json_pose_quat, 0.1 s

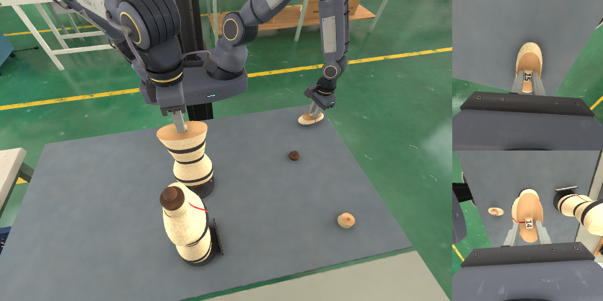R 519 -43 329, 0 0 -100, 100 4 0, 34. L 302 489 48, 1 0 -100, -97 -23 0, 17. Base. Camera 884 14 691, -58 9 -81, 17 99 -2
{"right": {"position": [0.519, -0.043, 0.329], "rotation": [0.002, 0.693, 0.721, 0.000], "gripper": 0.034}, "left": {"position": [0.302, 0.489, 0.048], "rotation": [0.000, 0.784, -0.620, 0.003], "gripper": 0.017}, "base": [0.000, 0.000, 0.000]}

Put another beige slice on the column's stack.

{"right": {"position": [0.499, -0.049, 0.346], "rotation": [0.002, 0.617, 0.787, -0.001], "gripper": 0.044}, "left": {"position": [0.311, 0.467, 0.085], "rotation": [0.001, 0.739, -0.674, 0.003], "gripper": 0.000}}
